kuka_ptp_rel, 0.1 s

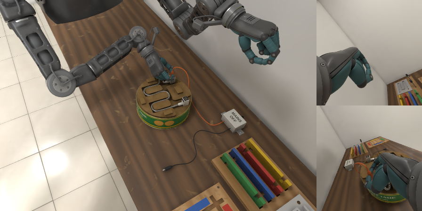R joints 33 3 -88 105 -25 -94 142, 389 175 109, 47 60 -65, 79 -61 0, 2, tips 19 35 106, 19 57 108, 7 46 62, -10 43 56. L joints 50 12 -23 99 -4 -70 24, 724 167 426, 64 9 -76, -76 1 -64, 0, tips 18 -40 104, 19 -52 106, 7 -44 65, -10 -42 58. Torso joints 397. Base. Camera 908 -322 826, -48 38 -79, 60 80 3

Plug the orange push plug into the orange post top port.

R: PTP_REL {A1 0.41, A2 0.07, A3 -0.51, A4 -0.26, A5 0.32, A6 0.03, A7 0.65}
R: GRIP(0.0)
L: GRIP(0.5)
L: SET_thumb({thumb_x 0.2, thumb_y -1.2, thumb_z -0.9})
L: SET_middle({middle_x 0.0, middle_y -1.0, middle_z -1.7})
L: SET_ring({ring_x 0.0, ring_y -1.2, ring_z -1.6})
